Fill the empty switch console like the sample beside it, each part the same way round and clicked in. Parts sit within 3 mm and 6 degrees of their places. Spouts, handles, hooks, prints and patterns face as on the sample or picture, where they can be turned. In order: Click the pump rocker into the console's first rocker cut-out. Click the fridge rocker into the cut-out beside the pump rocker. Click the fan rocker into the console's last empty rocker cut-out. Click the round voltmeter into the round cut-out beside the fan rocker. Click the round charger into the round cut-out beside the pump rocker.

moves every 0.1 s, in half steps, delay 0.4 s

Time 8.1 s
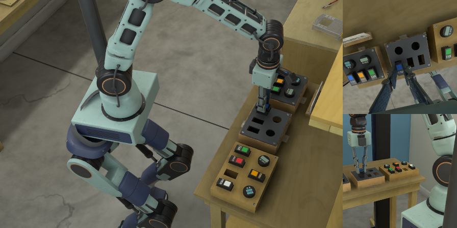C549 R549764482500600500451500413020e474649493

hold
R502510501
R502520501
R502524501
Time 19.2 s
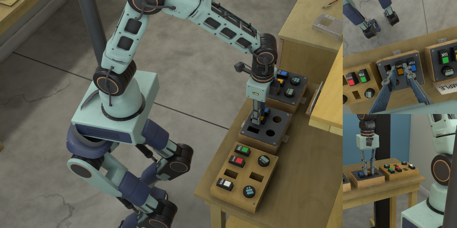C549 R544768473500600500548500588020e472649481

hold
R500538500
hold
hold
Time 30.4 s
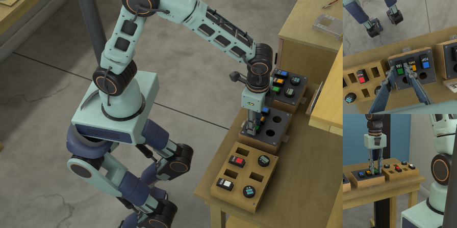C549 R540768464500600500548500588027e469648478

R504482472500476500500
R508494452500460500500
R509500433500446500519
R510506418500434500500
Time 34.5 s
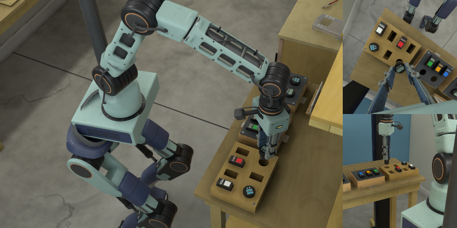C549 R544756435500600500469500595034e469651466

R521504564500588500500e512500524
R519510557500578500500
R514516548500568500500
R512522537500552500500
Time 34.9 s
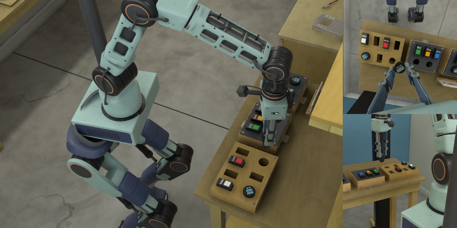C549 R547752444500600500511500599034e470650472

R508524524501534498500
R505518510501518498500
R501510503
R500504500
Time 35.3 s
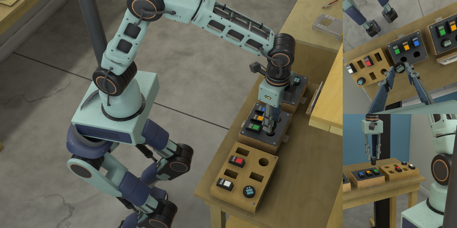C549 R551754457499600500564501576034e473650477

R500502500
hold
hold
R500504500
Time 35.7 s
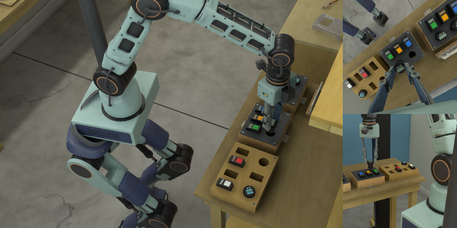C549 R552758460500600500576500565034e475651478

R500508500500502500500
R502512501
R502514501
R501516498
R500518500
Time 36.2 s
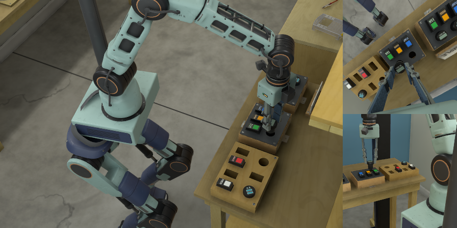C549 R552759460500600500576500565034e475651478

R500520500
R500522500
R500520500
R500516500
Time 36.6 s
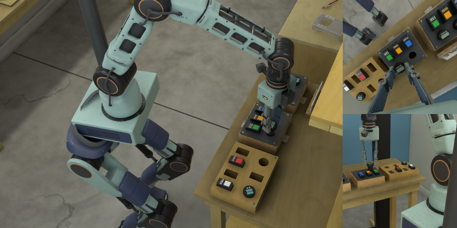C549 R552762460500600500577500564034e476651477

R500508500
hold
hold
R500510500
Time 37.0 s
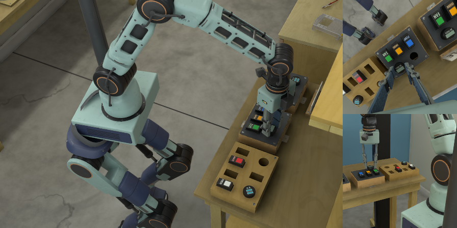C549 R552766460500600500576500564034e478653477

R500518500
R500524500
R499528502
R499534502
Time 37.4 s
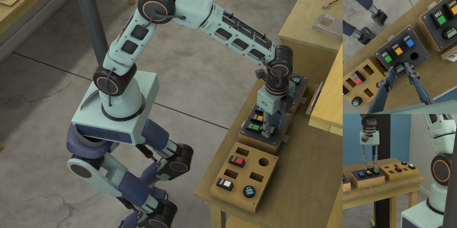C549 R552767460500600500576500564034e478653477

R499536502
R499538502
hold
hold
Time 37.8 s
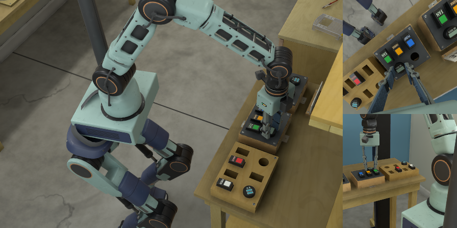C549 R552768460500600500576500564034e479653476

R499518502
R499500502
R499496502
R499494502
hold
R499496502
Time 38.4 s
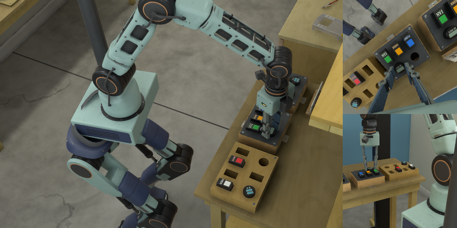C549 R552768460500600500576500564034e479653476

hold
hold
R499498502
R499502502501500503510
R499502502501500503508
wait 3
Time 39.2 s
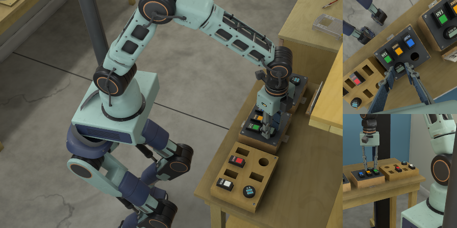C549 R552768460500600500576500564034e479653477

hold
R500502500500500500500
R501500498
hold
R500490500
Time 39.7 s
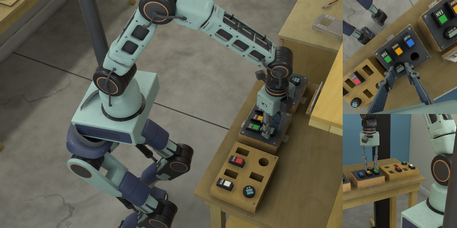C549 R552768460500600500576500564036e479653477

R500480500
R498468499
R498460495
R494468483
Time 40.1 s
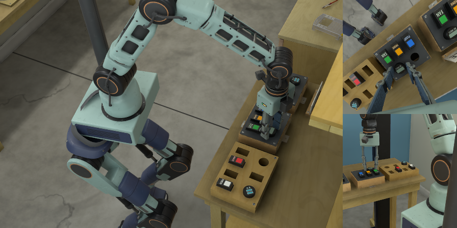C549 R552769460500600500576500564042e479653477

R486482469500504500500
R477494448500506500500
R470498433500506500504
R465500418500508500500
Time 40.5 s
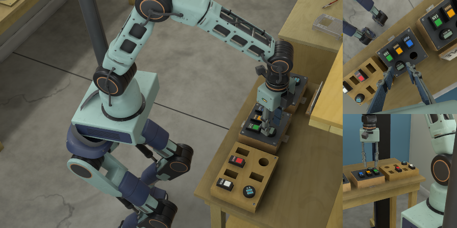C549 R552762460500600500576500564042e476651477

R460500410499510502500
R457500406499508502500
R457502404500508500500
R458504403500510500500
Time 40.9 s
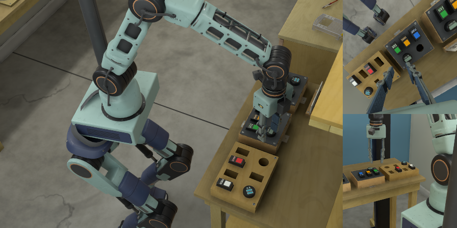C549 R548760449500600500579500562043e473650475

R461508410500510500500
R467514425
R472516438498506499500
R480514456
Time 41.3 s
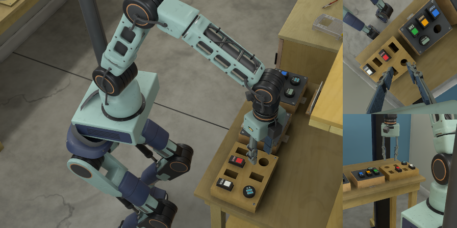C549 R538760429500600500583500557046e471651469

R488510474
R495504490
R499500497499502502500
hold
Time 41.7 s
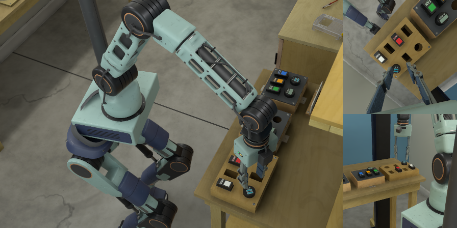C549 R531762413500600501586500552046e470653463

R502500501500500500500
hold
hold
R500506500
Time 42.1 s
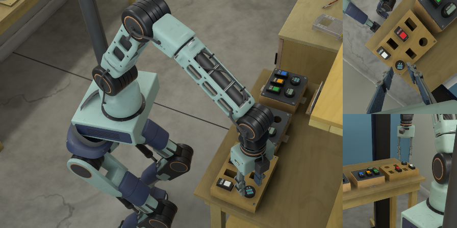C549 R529764409500600500586500550046e471654461

R499512502
R499522502e502506490
R502528501e503508486
R501526498
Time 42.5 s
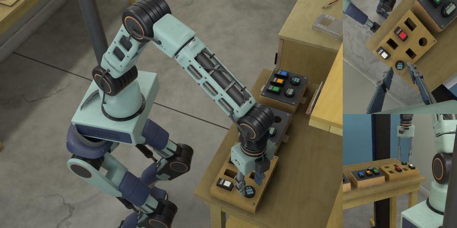C549 R529764409500600500586500550046e471654461

R500518500
hold
R500502500
hold
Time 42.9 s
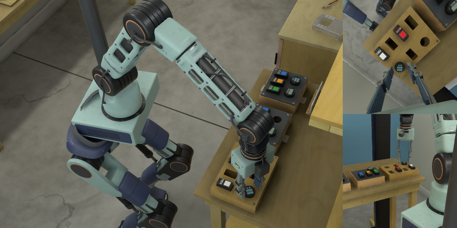C549 R530769409500600500586500550046e471655459

R500500500500500500460
R500500500500500500460
R500500500500500500460
R500500500500500500461
hold
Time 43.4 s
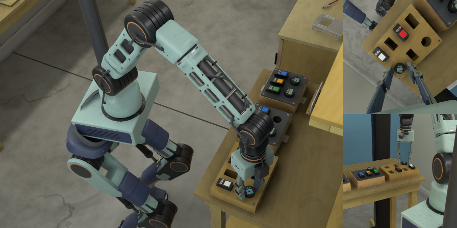C549 R529770409500600500586500550046e472656458

hold
hold
hold
R500490500
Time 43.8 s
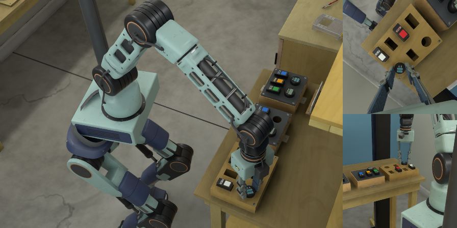C549 R529770409500600500586500550034e472656458

R500476500
R500454500
R501440503
R503436510500496500500
R509444521500492500500
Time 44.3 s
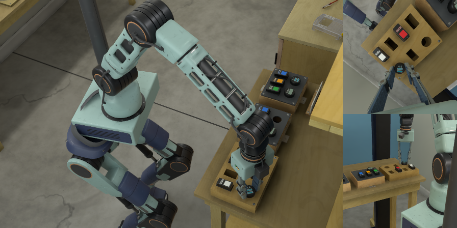C549 R529770409500600500586500550034e472656459

R519460539500484500500
R527480558500476500500
R537494578499470502500
R543498594502464501500
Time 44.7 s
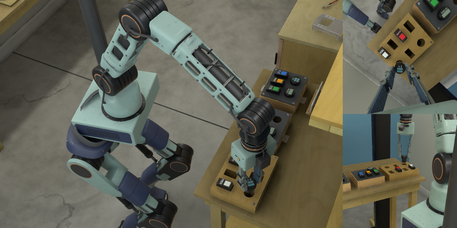C549 R530758410500600500586500551034e469652462

R548500600502462501500
R545500601500462500500
R546500603500460500500
R547500601503460499500
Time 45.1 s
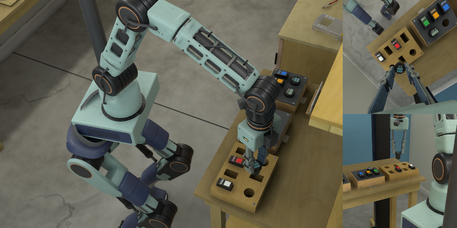C549 R535752422500600500576500565034e467650468

R548500600503462499500
R546502597500462500500
R542508591500464500500
R536514574503472499500
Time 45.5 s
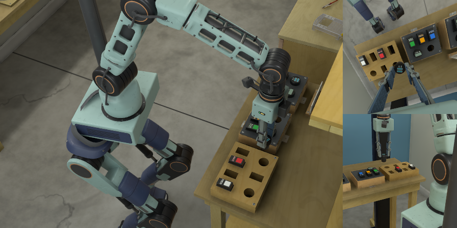C549 R545752444499600499554501584034e470649473

R526520555503480499500
R516524536501486498500
R508520518
R502512505500498500500
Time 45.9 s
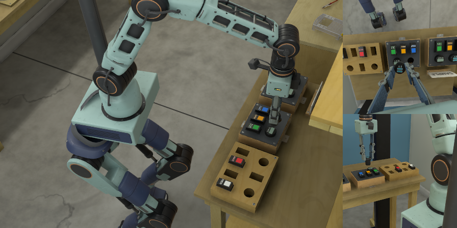C549 R555753465499600499528501596034e475651477

R500506500
hold
hold
R499504497
